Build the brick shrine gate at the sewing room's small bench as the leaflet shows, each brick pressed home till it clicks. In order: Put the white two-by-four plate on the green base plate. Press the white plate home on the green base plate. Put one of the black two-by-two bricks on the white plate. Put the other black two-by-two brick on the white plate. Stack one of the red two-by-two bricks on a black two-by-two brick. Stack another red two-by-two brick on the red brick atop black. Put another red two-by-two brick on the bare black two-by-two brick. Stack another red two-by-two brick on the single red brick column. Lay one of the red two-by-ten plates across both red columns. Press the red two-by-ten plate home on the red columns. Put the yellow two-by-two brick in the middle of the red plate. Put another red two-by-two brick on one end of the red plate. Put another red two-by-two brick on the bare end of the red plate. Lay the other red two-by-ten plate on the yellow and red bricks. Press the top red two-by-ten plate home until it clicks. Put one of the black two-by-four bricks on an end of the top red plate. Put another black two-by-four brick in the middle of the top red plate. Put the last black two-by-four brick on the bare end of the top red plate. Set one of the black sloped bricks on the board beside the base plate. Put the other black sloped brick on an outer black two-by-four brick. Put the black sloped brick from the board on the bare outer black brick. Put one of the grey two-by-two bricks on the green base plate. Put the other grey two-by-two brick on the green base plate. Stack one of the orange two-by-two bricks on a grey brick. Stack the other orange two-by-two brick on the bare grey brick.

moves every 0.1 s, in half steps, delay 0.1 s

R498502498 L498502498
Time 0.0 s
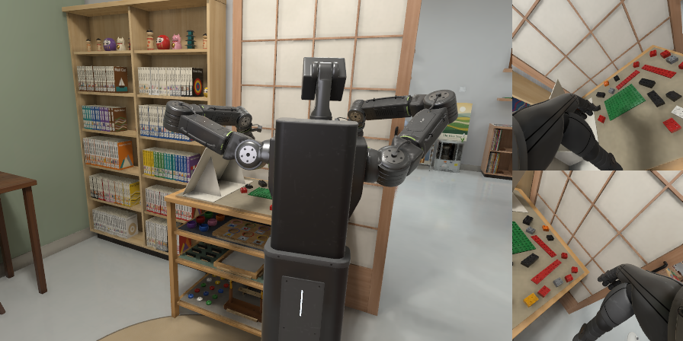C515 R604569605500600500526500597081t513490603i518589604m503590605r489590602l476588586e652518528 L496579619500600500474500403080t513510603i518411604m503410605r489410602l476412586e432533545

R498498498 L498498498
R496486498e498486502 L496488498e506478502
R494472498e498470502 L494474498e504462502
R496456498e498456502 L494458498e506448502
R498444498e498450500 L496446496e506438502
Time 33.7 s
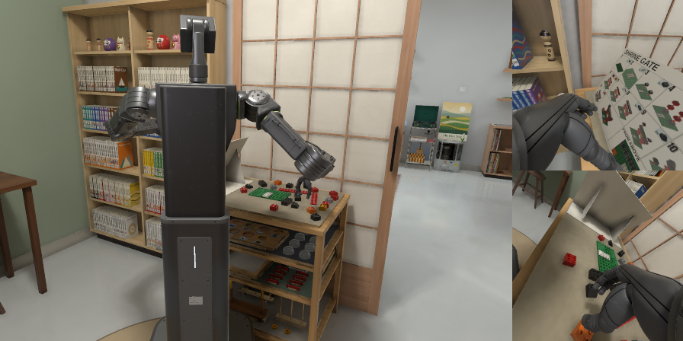C515 R560622601500600501446499584041t513513604i520566605m505567605r492534556l482533551e545567517 L412591688556575465461487409080t513510603i518411604m503410605r489410602l476412586e353555612

R558532410498522500500
R540532434498516500500
R525530457498510498500
R511522479
hold
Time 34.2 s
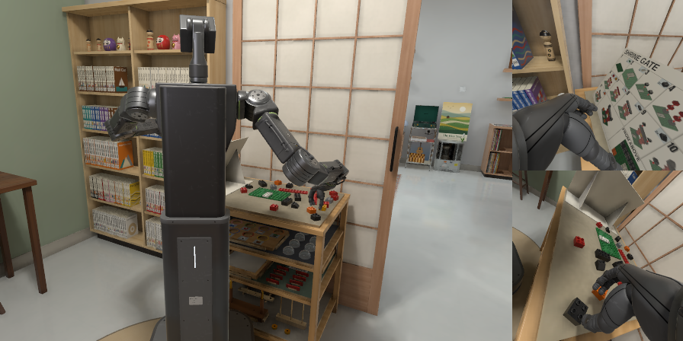C515 R569628588500600500456500590041t513513604i520566605m505567605r492534556l482533551e538568513 L412591688555575465461487409080t513510603i518411604m503410605r489410602l476412586e353554612

R500506496500502500500
hold
hold
R498510498
R498520500
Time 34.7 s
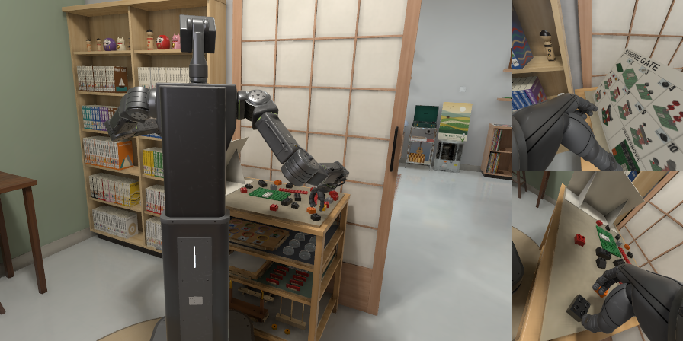C515 R569628588500600500456500590041t513513604i520566605m505567605r492534556l482533551e537568512 L412591688556575465461487409080t513510603i518411604m503410605r489410602l476412586e353554612

R498538498500502500500
R498550498
R498550498
R500538498
R500522498
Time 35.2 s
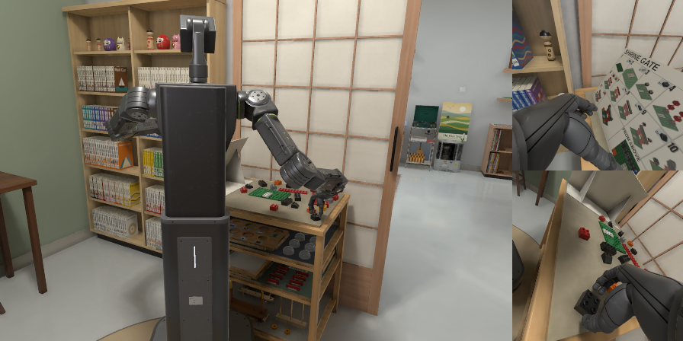C515 R569637588500600500457500590041t513513604i520566605m505567605r492534556l482533551e536572515 L412591688555576465461487409080t513510603i518411604m503410605r489410602l476412586e353554612

hold
hold
Rt500503500i500497500m500498500
Rt500505500i500495500m500495500
Ri500495500
Rt500504500i500495500m500496500
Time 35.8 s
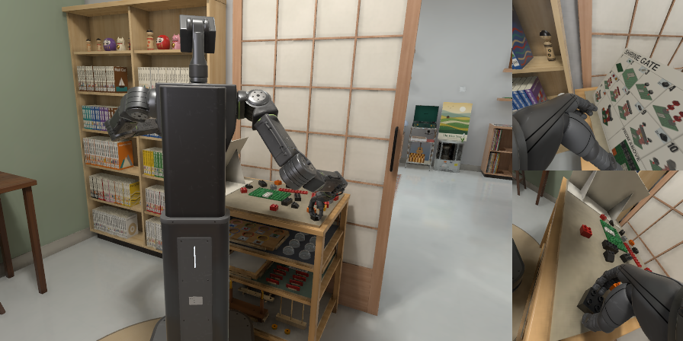C515 R569638588500600500457500590036t513515604i520563605m505564605r492534556l482533551e536572515 L412591688556575465461487409080t513510603i518411604m503410605r489410602l476412586e353554612

Rt500503500i500495500m500496500
Rt500503500i500495500m500496500
Rt500499500i500500499m500496500
Rt500505499i500497499m500499499r500500499l500500499
Rt501514497i499493498m500496498r500500498l500500498
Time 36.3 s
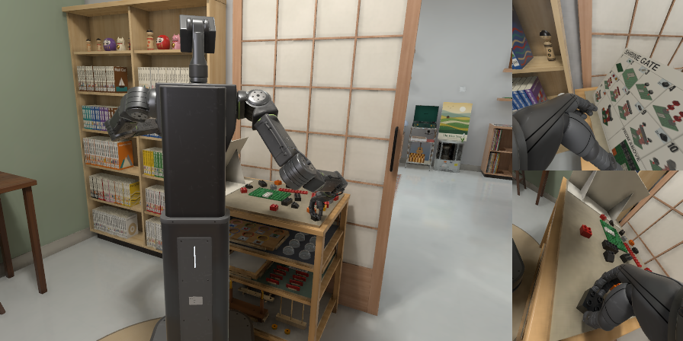C515 R569638588500600500457500590030t512517605i520559605m505559605r492534556l482533551e536572515 L412591688556575465461487409080t513510603i518411604m503410605r489410602l476412586e353554612

Rt502522494i499489498m500492497r500500497l501500498
Rt502523493i498489497m500491497l501500498
R500490500i498488497m500490497r500500498l501500498
R498474504500502500500r500500498l501500498
R491454521500508500500t503521494r500500498l500500498
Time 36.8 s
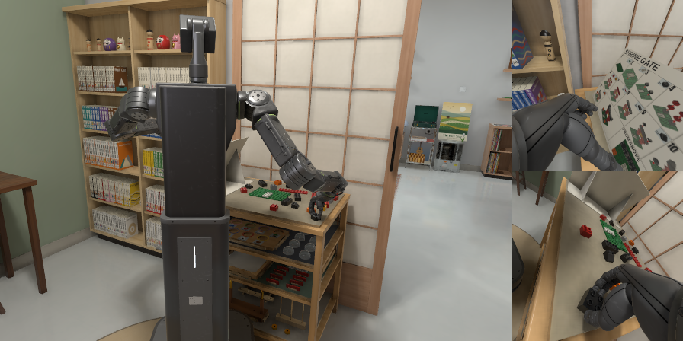C515 R569637588500600500457500590026t512520604i520558605m505559605r492533552l483533547e536572515 L412591688555575465461487409080t513510603i518411604m503410605r489410602l476412586e353554612

R481442545500516500500r500500498l500500498
R469444576500526500500
R459454602502532500500r500500498l500501498
R455470615502538500500
R452480621502540500500
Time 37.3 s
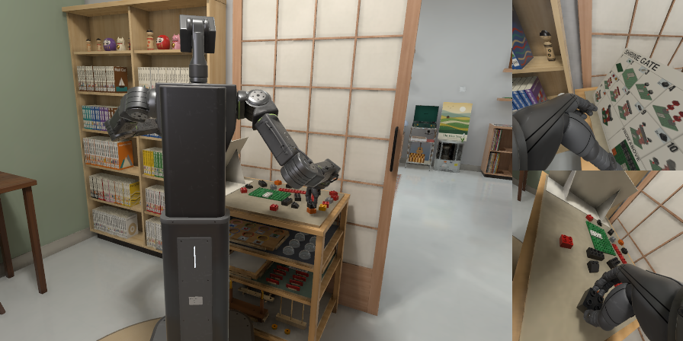C515 R563626602500600499472501596026t513520604i520558605m505559605r492533549l482533545e538574518 L412591688556576465461487409080t513510603i518411604m503410605r489410602l476412586e353554612

R452490623502540502500r500501499l500501499e489566575
R452494623502540500500
R452500623502542500500
R452504623502542500500r499501499l500501499
R452510623502542500500
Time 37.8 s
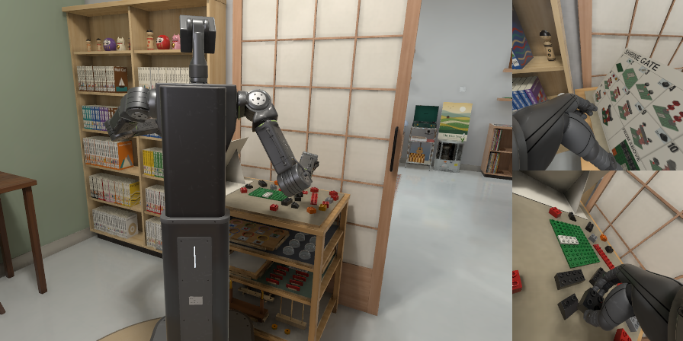C515 R553625629500600499503501600026t513520604i520558605m505559605r492534548l482535543e533589538 L412591688555576465461487409080t513510603i518411604m503410605r489410602l476412586e353555612

R452514621502540500500
R452518621502540500500e434546626
R452524619502540500500i499488497r500501499e444532623
R453530611502536500500e463516610
R460534598502532498500e488502593
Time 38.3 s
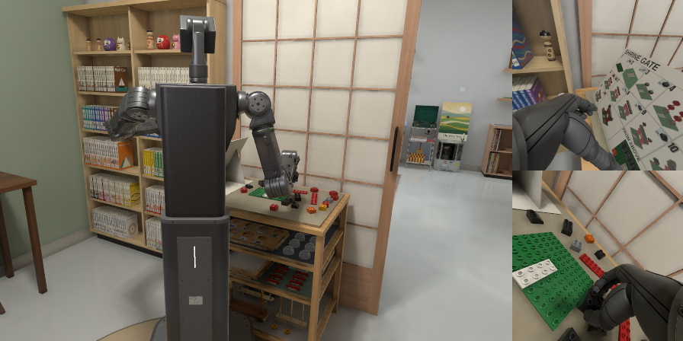C515 R542628656499600500533500594026t513519604i520558605m505559605r491535547l482535543e522598564 L412592688555576465461487409080t513510603i518411604m503410605r489410602l476412586e353555612

R471536570502522498500e494498566
R483534541500514498500e493498542
R493524516500506500500
R498512504
hold
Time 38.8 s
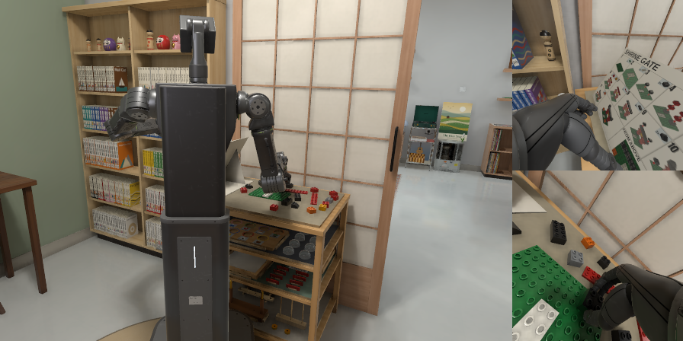C515 R537634669500600500545500589026t513519604i520558605m506559605r491536547l482535543e520598573 L412591688556575465461487409080t513510603i518411604m503410605r489410602l476412586e353555612

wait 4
R502502498
hold
hold
hold
R500502496500502500500
R500502494500504500500
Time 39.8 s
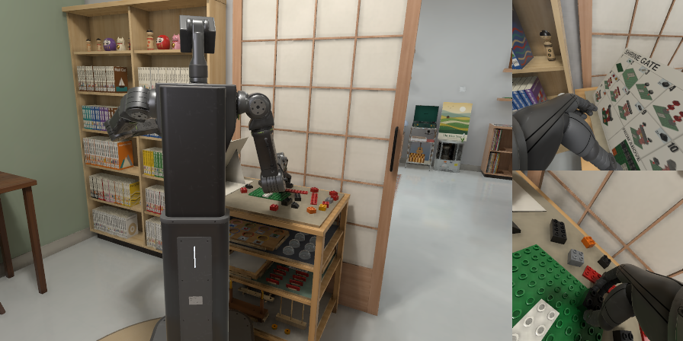C515 R537635669500600500545500589026t513519604i520558605m506559605r491536547l482535543e520598572 L412591688556575465461487409080t513510603i518411604m503410605r489410602l476412586e353555612

R500506494
R502508496
R502510500
R502508500
R502506498
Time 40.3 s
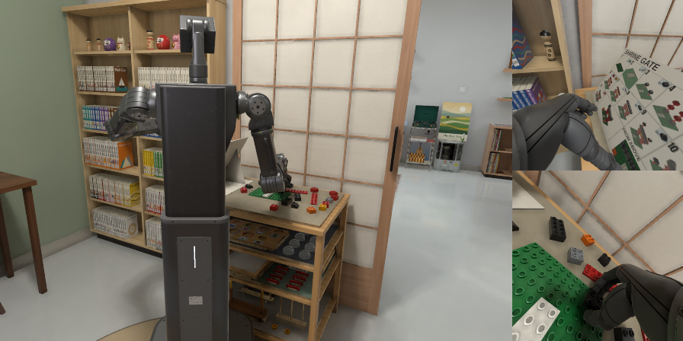C515 R537636668500600500547500588026t513519604i520558605m506559605r491536547l482535543e520598572 L412591688556575465461487409080t513510603i518411604m503410605r489410602l476412586e353555612

R504506496
R502506500
hold
R498506502
R496506500
R496506498
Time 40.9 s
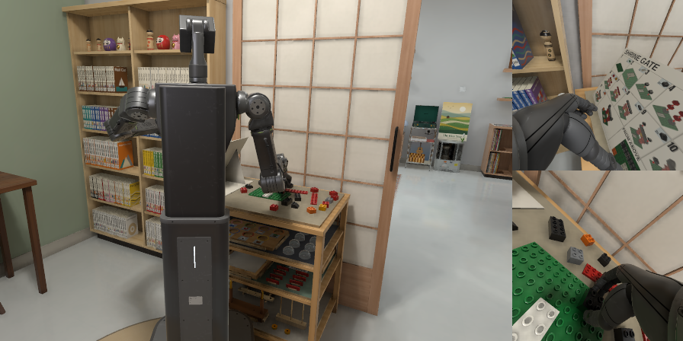C515 R538636668500600500547500588026t513519604i520558605m506558605r491536547l482535543e520598573 L412591688556575465461487409080t513510603i518411604m503410605r489410602l476412586e353555612

R498508494
R500512496
R502516496
R502518498
R502522498
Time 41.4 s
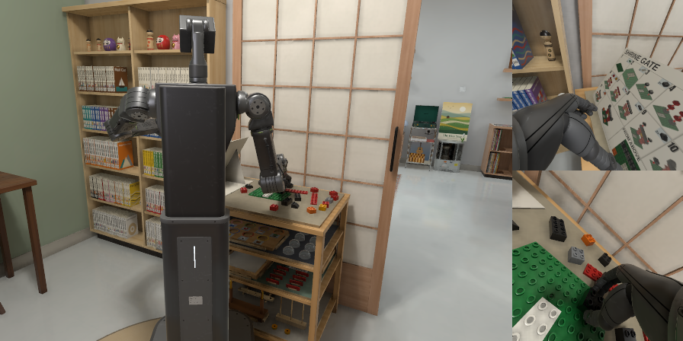C515 R537636668500600501547499588026t513519604i520558605m506558605r491536547l482535543e520598572 L412591688556575465461487409080t513510603i518411604m503410605r489410602l476412586e353555612

hold
hold
R500508498
R500500498
hold
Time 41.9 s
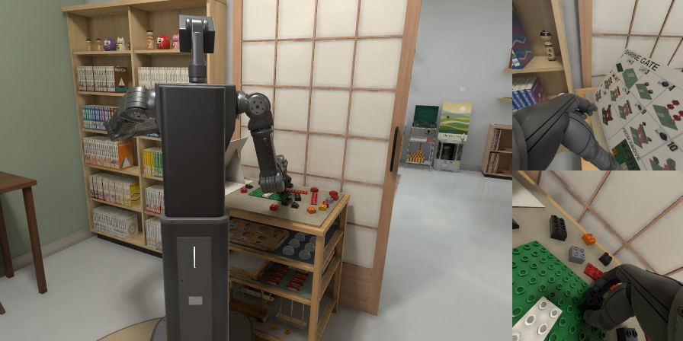C515 R537637668500600501547500588026t513519604i520558605m506558605r491536547l482535543e519598572 L412592688556575465461487409080t513510603i518411604m503410605r489410602l476412586e353555612

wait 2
Rt501517496i499492498m499493498
Rt500506499i500497499m500497499
Rt500499500i500501500m500501500
Rt500499500i500501500
Rt500498500i500501500m500502500
Rt500498500i500502500m500502500
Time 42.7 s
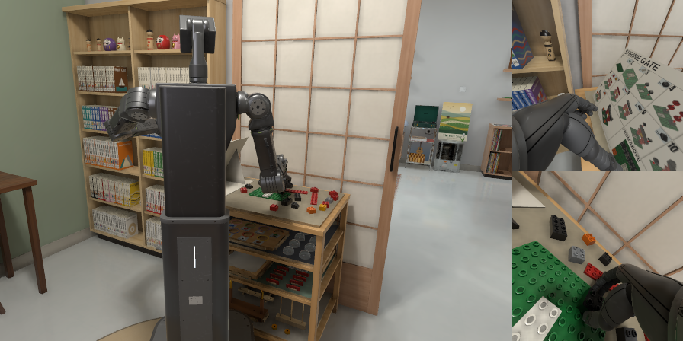C515 R537637668500600500547500588032t513517604i520561605m506561605r491536547l482535543e519598572 L412591688556575465461487409080t513510603i518411604m503410605r489410602l476412586e353555612

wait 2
R500498498t500498500i500503500m500502500r500500503l500499503
R500488498t500496500i500505500m500504500r500499503
R502474500t500497500r500498506l501498505
R507448510r500499503l500499502
R512428527500502500500l501498503
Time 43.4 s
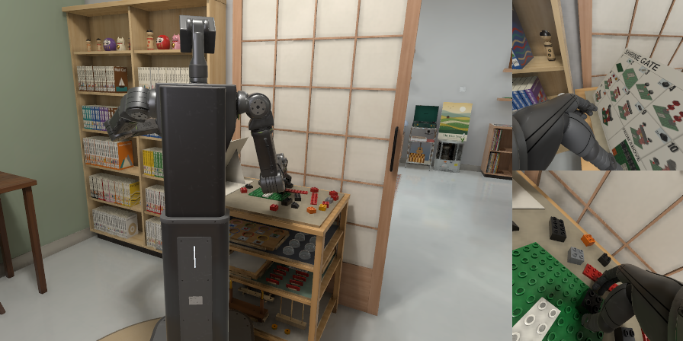C515 R537635668500600500547500588040t513513604i520566605m506565605r491534550l482534546e520598572 L412591688556575465461487409080t513510603i518411604m503410605r489410602l476412586e353555612

R526428556500504500500r500500502
R539442585500508500500
R547470605500510500500l500500501
R551494611500510500500r500500502
R549514605500508498500
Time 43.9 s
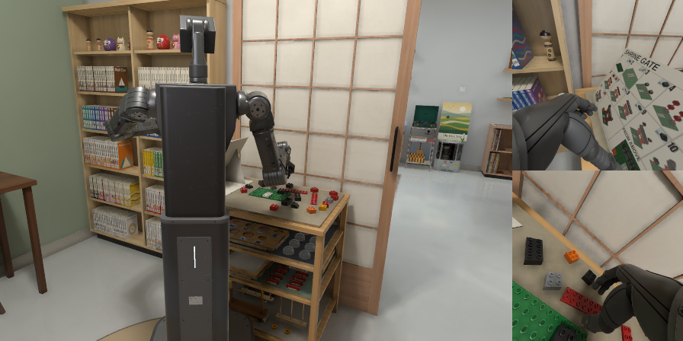C515 R544622684499600500551501586041t513513604i520566605m506566605r492534554l482532549e523591593 L412592688556575465461487409080t513510603i518411604m503410605r489410602l476412586e353555612

R544528593500508498500l500501501
R532532568502506498500
R519530541
R509520519
R504512504
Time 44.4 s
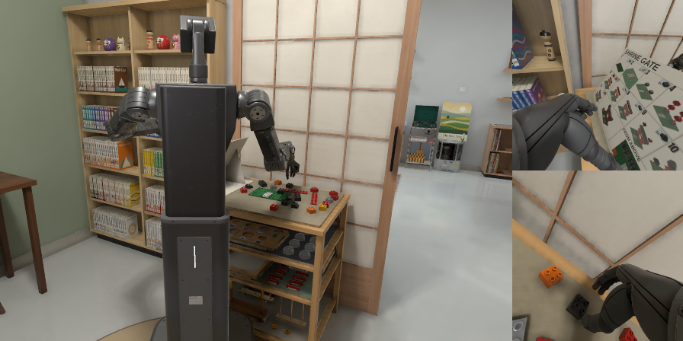C515 R552627701500600500554501584041t513513604i520566605m506566605r492534556l482533550e524583607 L412592688556576465461487409080t513510603i518411604m503410605r489410602l476412586e352555612

hold
hold
hold
R498510498
R498520498
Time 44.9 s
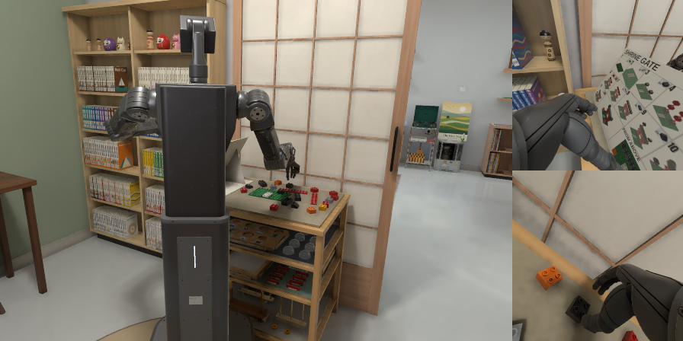C515 R552628701500600500554500584041t513513604i520566605m506566605r492534556l482533550e524583607 L412592688556575465461487409080t513510603i518411604m503410605r489410602l476412586e352555612

R498538498
R500550498
R500550498
R500538498
R500522498
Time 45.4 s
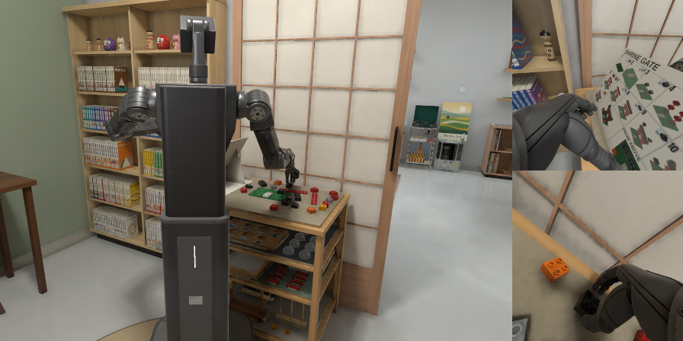C515 R552637701500600500554500584041t513513604i520566605m506566605r492534556l482533550e523582609 L412591688556575465461487409080t513510603i518411604m503410605r489410602l476412586e352555612

hold
hold
Rt500503500i499497500m500497500
Rt500505500i499495500m500495500
Rt500505500i500495500
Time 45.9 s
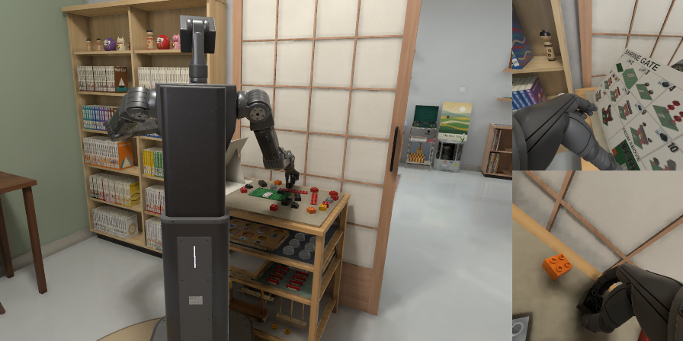C515 R552638701500600500554500584036t513515604i520564605m506563605r492534556l482533550e523582609 L412591688556575465461487409080t513510603i518411604m503410605r489410602l476412586e352555612

Rt500504500i500495500m500495500
Rt500504500i500495500m500495500
Rt500504500i500495500m500495500
Rt500503500i500498500m500499500
Rt501512497i499495498m499495498r500500498l501500498
R498502498t502520494i499491497m499492496
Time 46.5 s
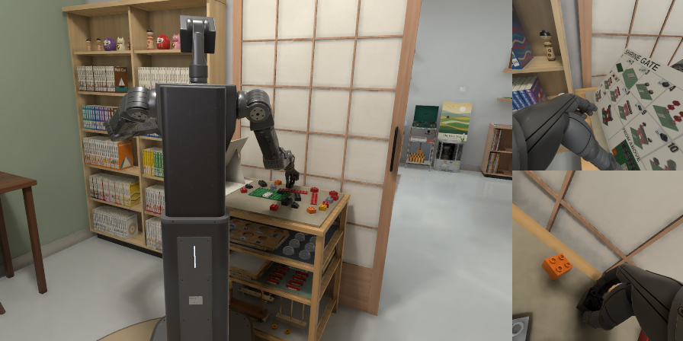C515 R552638701500600500554500584029t513517605i520559606m506559606r492534555l482533550e523582609 L412591688556575465461487409080t513510603i518411604m503410605r489410602l476412586e352555612

Rt502523493i499489497m499490496r500500497l501500498
R498500498i499488497m500489496l500500498
R498492498500498500500r500500498
R494484496500492500500r500500498l500500498
R487476491500482500500r500500498
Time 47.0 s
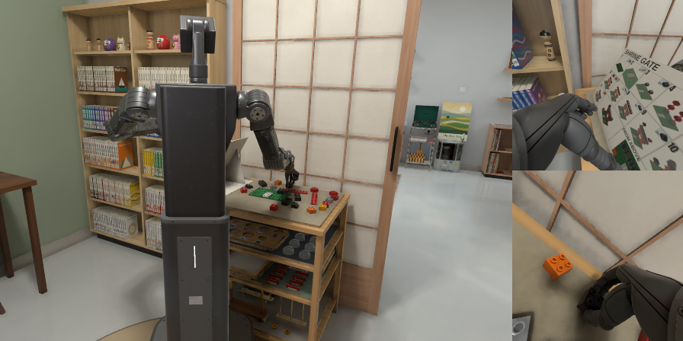C515 R551638701500600500554500584026t513519604i520558605m505558605r492534552l482533547e523583608 L412591688556575465461487409080t513510603i518411604m503410605r489410602l476412586e352555612

R479474485500470500500
R471474480500462500500r500500498l500501498
R467476478500458500500
R465478478500454500500
R465482478500454502500r500501498l500501498
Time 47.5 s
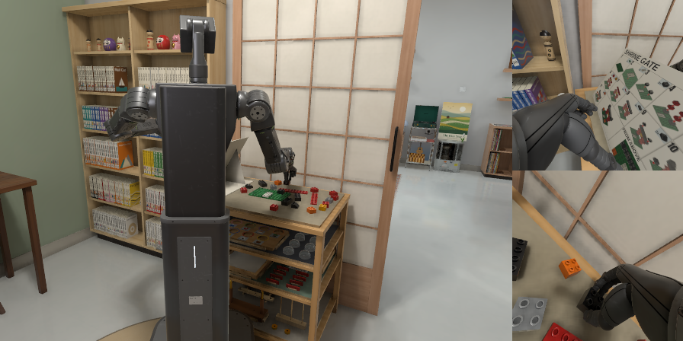C515 R546632697501600500532500595026t513519604i520558605m506558605r492534549l482534544e526586601 L412591688556575465461487409080t513510603i518411604m503410605r489410602l476412586e352555612

R465484478500454502500
R465486478500454502500
R467486478500454502500
R467488478500454502500r500501500
R467490478500454502500
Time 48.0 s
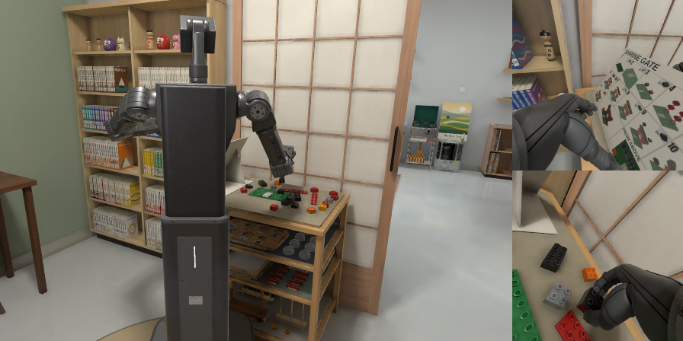C515 R539628693500600500498500600026t513519604i520558605m506558605r492535547l482535543e532587595 L412591688556575465461487409080t513510603i518411604m503410605r489410602l476412586e353555612

R465492478500454500500
R465492478500454500500
R465494478500454502500
R467496478500454502500
R467498480500454502500
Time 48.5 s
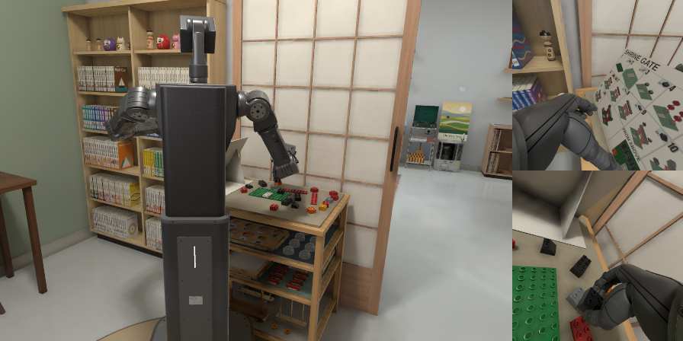C515 R531626688500600500463500593026t513519604i520558605m506558605r492535547l482535543e536586593 L412591688556575465461487409080t513510603i518411604m503410605r489410602l476412586e353555612

R465498480500454502500
R467500478500454502500
R465502478500454500500
R465506478500454500500e513486511
R465510478500454500500e519480515
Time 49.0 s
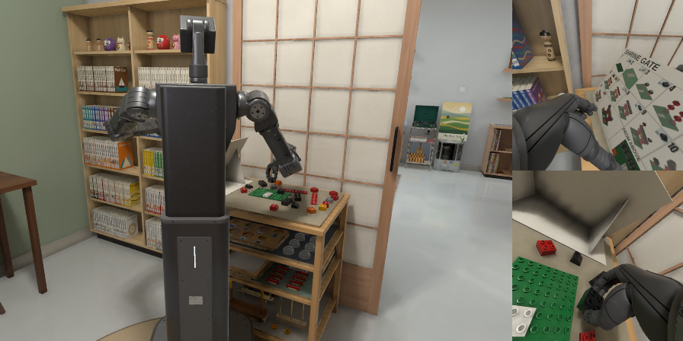C515 R524626684500600500434500575026t513519604i520558605m506558605r492535547l482535543e538584594 L412591688556575465461487409080t513510603i518411604m503410605r489410602l476412586e353555612

R467516478498456502500e523478517
R469524480498458502500e519478519
R473532480500462502500e513480519
R479536485500472500500e509484517
R489536491500482500500e503490514
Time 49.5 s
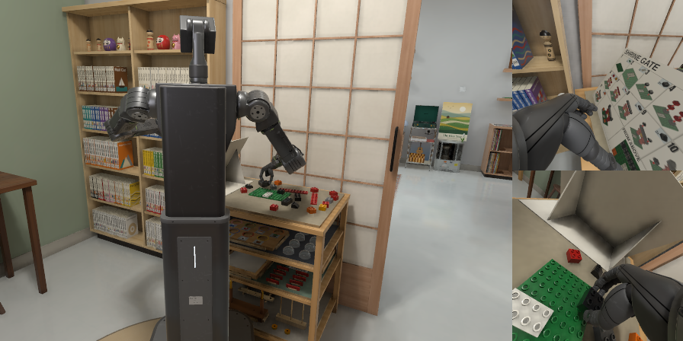C515 R517631680499600500413500550026t513519604i520558605m506558605r492535547l482535543e542580597 L412591688556575465461487409080t513510603i518411604m503410605r489410602l476412586e353554612

R494526496e499496510
hold
R498504498
hold
hold
hold
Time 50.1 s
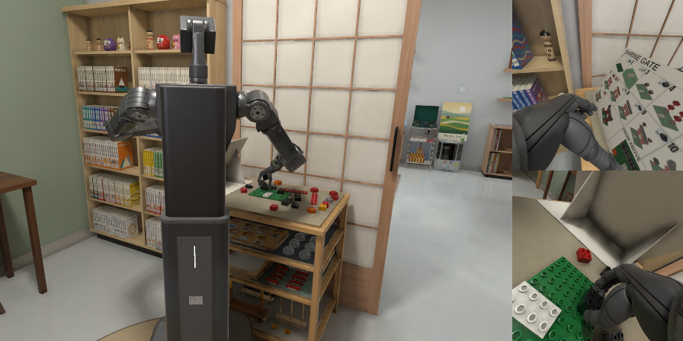C515 R516635679499600499411500545026t513519604i520558605m506558605r492535547l482535543e541580598 L412591688556575465461487409080t513510603i518411604m503410605r489410602l476412586e352555612

R500502500500498500500
R498502500
R498504500500496500500
R498506500
R498508500
R498508502500500500500
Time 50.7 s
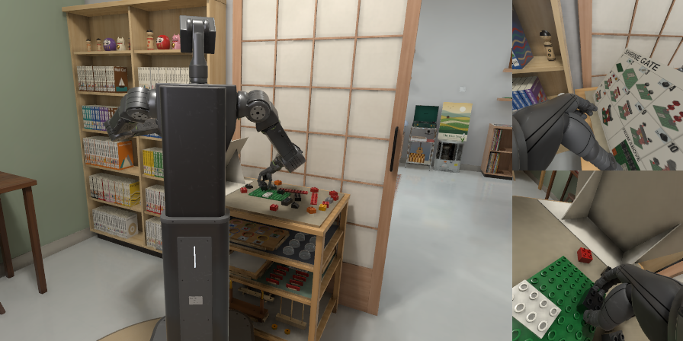C515 R515635679499600499410500543026t513519604i520558605m506558605r492535547l482535543e541580599 L412591688556575465461487409080t513510603i518411604m503410605r489410602l476412586e352555612

R502506500
R504504498
R502502500
hold
R498504502
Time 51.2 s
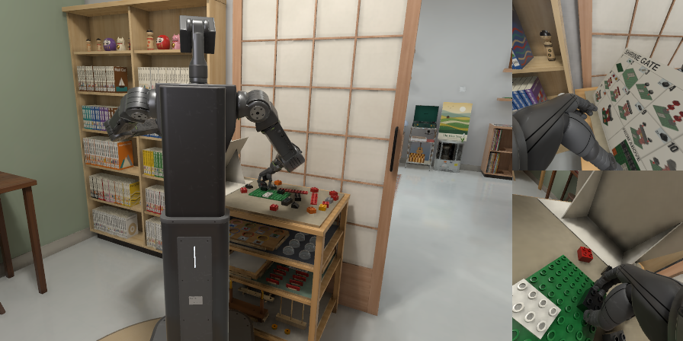C515 R515636680499600499410500543026t513519604i520558605m506558605r492535547l482535543e540580600 L412591688556575465461487409080t513510603i518411604m503410605r489410602l476412586e352555612

R496504500
R496504496
R498504494
R500508496
R502514498
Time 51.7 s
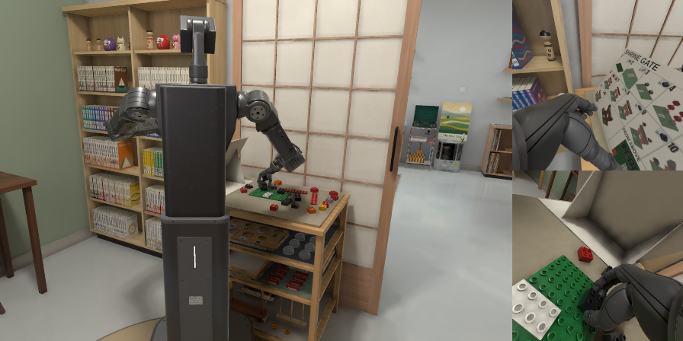C515 R515636679499600499410500544026t513519604i520558605m506558605r492535547l482535543e540580599 L412592688556575465461487409080t513510603i518411604m503410605r489410602l476412586e353555612

R502518498
R500520498
hold
Rm500491497r499501499
R500506498
R500500498
